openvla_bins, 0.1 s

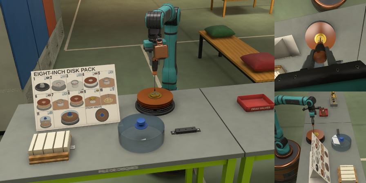R 92 -153 1478, 3 89 46, 98 -11 15, 31. Base. Camera 814, -3 -88 -47

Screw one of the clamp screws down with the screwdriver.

128 128 128 127 91 109 50 128 128 128
